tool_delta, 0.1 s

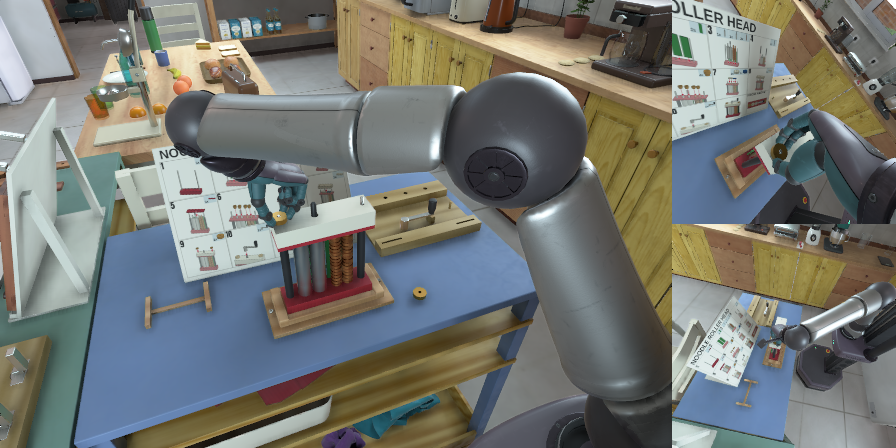R -109 401 545, -1 100 -1, 65 1 76, 19, tips 14 29 124, 24 64 125, 6 63 124, -10 42 56, -22 42 51. Base. Camera 645, -2 61 79, 100 3 0

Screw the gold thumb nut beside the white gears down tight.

R500500501499499549485t503518495i498492498m500493497r500501500l501499501 B500500500
